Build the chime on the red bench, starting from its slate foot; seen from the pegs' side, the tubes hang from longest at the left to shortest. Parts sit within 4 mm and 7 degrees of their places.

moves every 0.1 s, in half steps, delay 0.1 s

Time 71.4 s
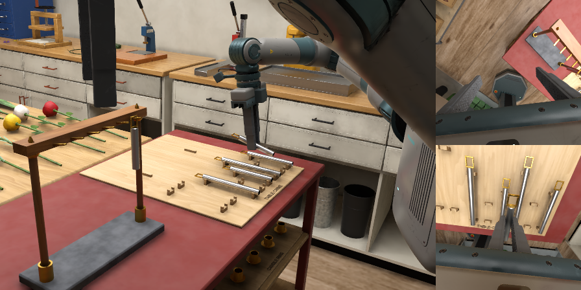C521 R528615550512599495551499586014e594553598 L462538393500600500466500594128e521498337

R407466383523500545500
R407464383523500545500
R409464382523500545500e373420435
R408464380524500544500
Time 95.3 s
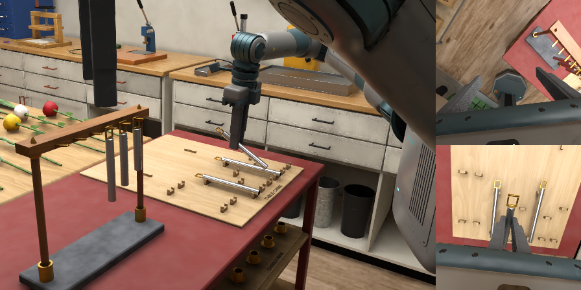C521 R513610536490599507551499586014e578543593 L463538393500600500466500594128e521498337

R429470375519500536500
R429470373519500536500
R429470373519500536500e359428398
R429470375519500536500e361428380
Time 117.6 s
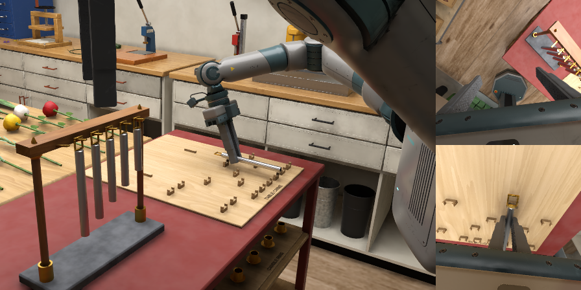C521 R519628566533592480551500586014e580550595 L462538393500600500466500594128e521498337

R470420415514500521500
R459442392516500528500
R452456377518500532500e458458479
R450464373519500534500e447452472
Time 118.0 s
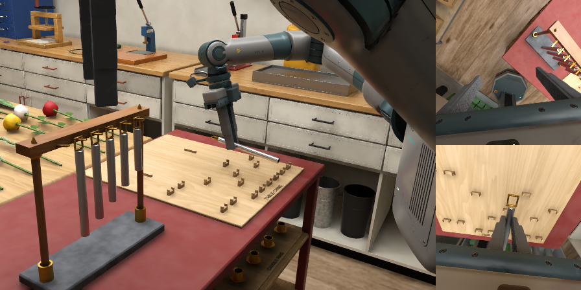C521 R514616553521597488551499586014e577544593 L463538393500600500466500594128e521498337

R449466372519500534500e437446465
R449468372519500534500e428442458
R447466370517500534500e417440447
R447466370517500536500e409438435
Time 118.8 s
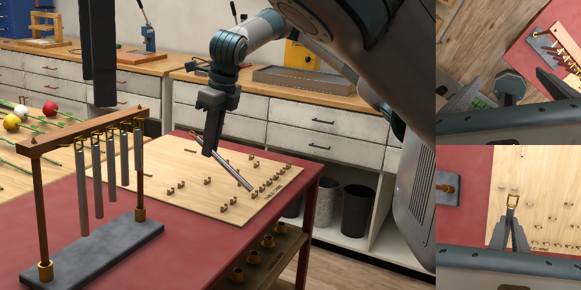C521 R496605511482598512551499586014e549523572 L462538393500600500466500594128e521498337

R443466372519500536500e398436369
R441466372519500536500e402442357
R442464374519500536500e409448348
R440466375519500536500e416456339
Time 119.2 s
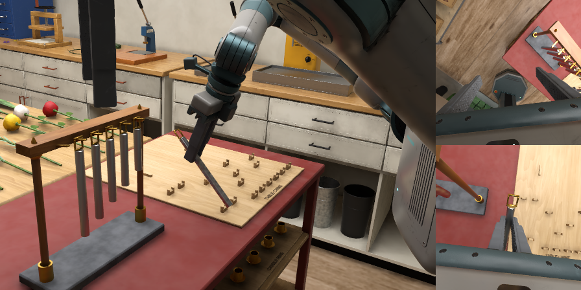C521 R487601493466592521552499586014e537515556 L462538393500600500466500594128e521498337

R440466375519500536500e425462334
R436466376519498536500e436472328
R434466377519498536500e446480326
R433468378521498535500
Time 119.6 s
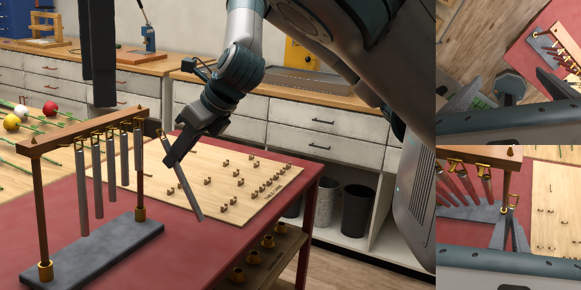C521 R475595470448579532552499585014e522507521 L462538393500600500466500594128e521498337

R431468380522500537500
R428470382522500537500
R424472383519500536500
R419474387519498536500
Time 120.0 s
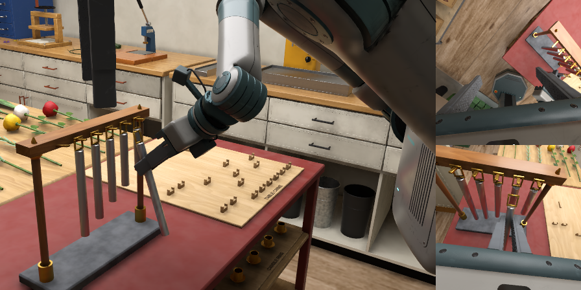C521 R465591453435565541552499585014e518506500 L462538393500600500466500594128e521498337

R415476394519498534500
R416482409517498530500
R420486427513498523500
R432490448508498516500
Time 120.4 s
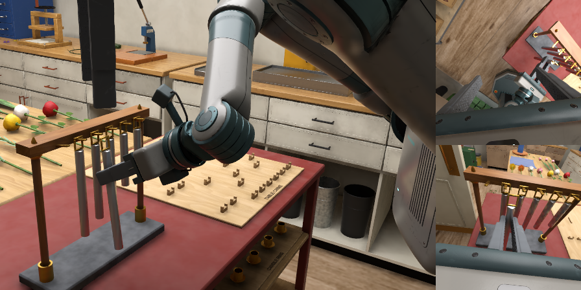C521 R451587434425547547553499585014e516512475 L462538392500600501466500594128e521498337

R450494467
R471496485
R486496497
R496498501
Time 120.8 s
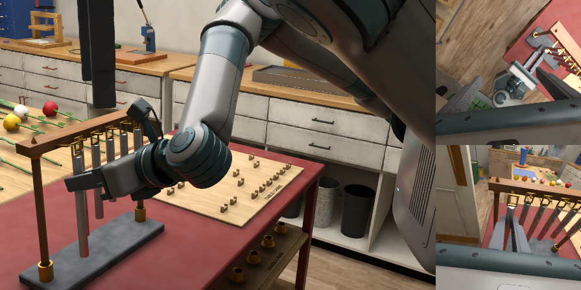C521 R441586427422540548552500585014e515517466 L462538393500600501466500594128e521498337

hold
hold
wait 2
R504498505
R503498508
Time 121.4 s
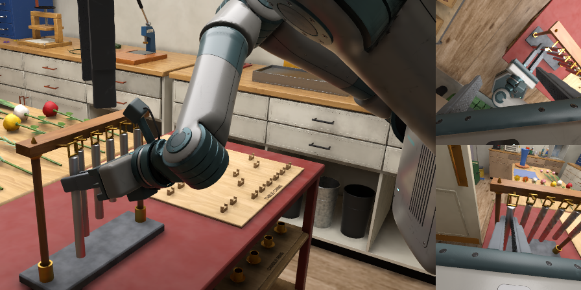C521 R441586427422540548552500585014e515517466 L462538393500600501466500594128e521498337

hold
hold
R503498503
hold
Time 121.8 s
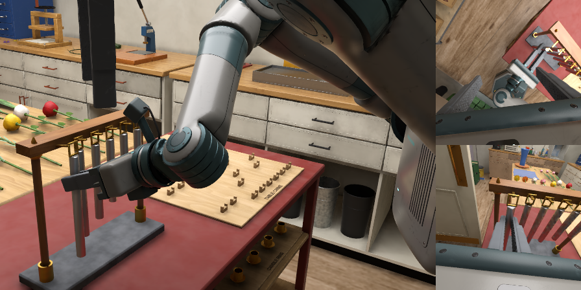C521 R441586427422540548552500585014e515517466 L462538393500600501466500594128e521498337

hold
R495498508
R484498514
R473500520e485522518
R470500523e480530526
R475506520e479534525
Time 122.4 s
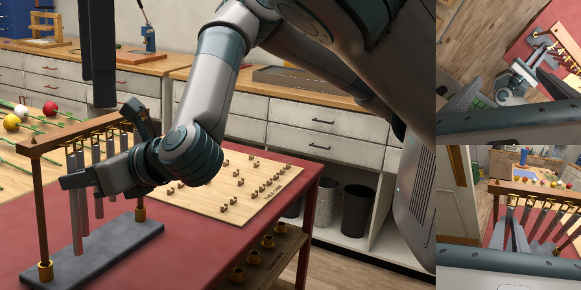C521 R438587429422540548552500585014e515518467 L462538393500600501466499594128e521498337

R483510517500500500500
hold
hold
hold
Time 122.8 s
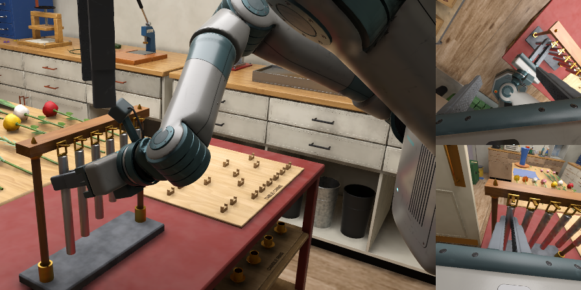C521 R434588431422540548552500585014e512522471 L462538393500600501466500594128e521498337

hold
hold
R501498504500500500514
hold
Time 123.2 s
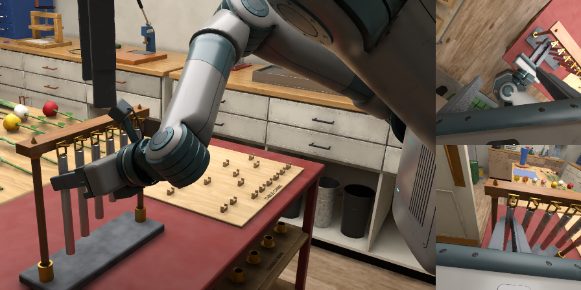C521 R434588431422540548552500585023e512522471 L462538393500600501466500594128e521498337

R503498501
R503498501
R504498501
R515498495
R527498486
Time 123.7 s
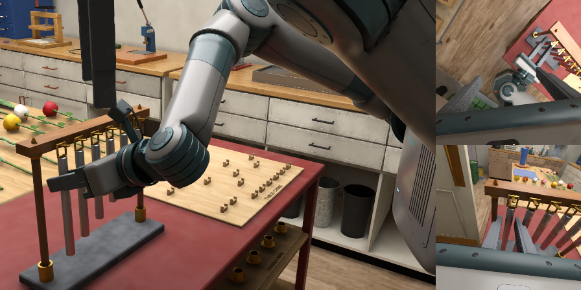C521 R435588431422540548552500585028e512522471 L462538393500600501466500594128e521498337

R546498475
R562498465
R567498463
R564498466
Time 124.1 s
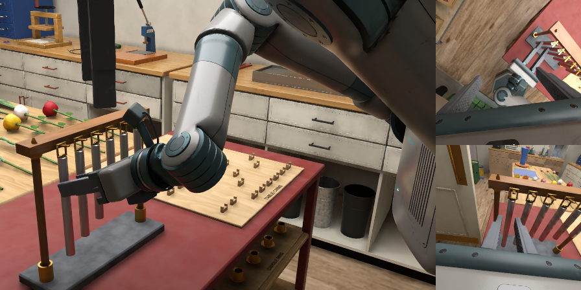C521 R443588426422540548552500585028e514520467 L462538393500600501466500594128e521498337

R552498473
R539498479
R524498489
hold
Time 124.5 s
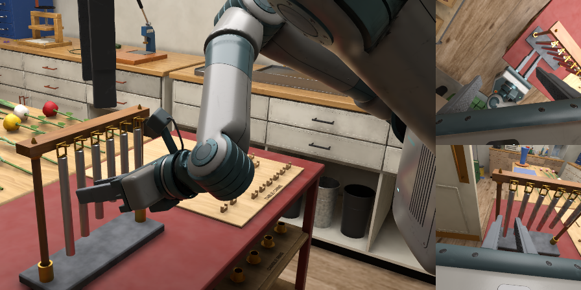C521 R450588422422540548552500585028e515520464 L462538393500600501466500594128e521498337

hold
hold
hold
hold
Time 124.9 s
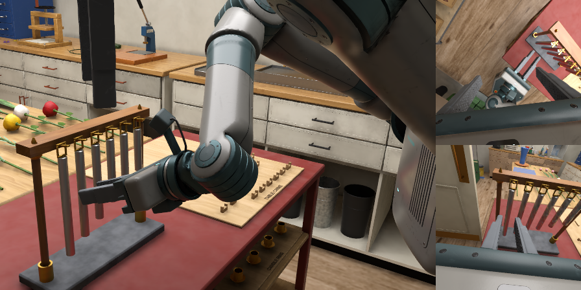C521 R450588422422540548552500585028e515520463 L462538393500600501466500594128e521498337

hold
hold
hold
hold
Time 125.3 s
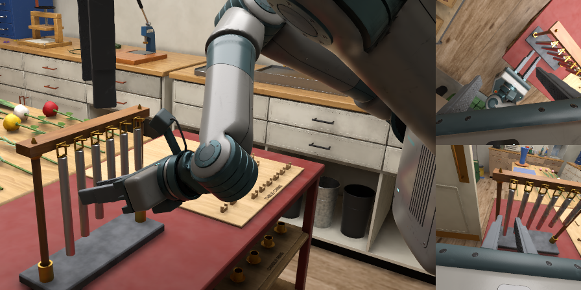C521 R450588422422540548552500585028e515520463 L462538393500600501466500594128e521498337

hold
hold
hold
hold
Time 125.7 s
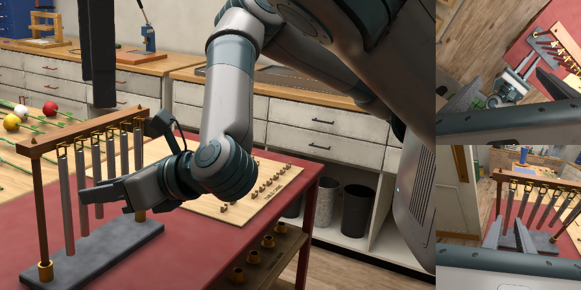C521 R450588422422540548552500585028e515520463 L462538393500600501466500594128e521498337

done
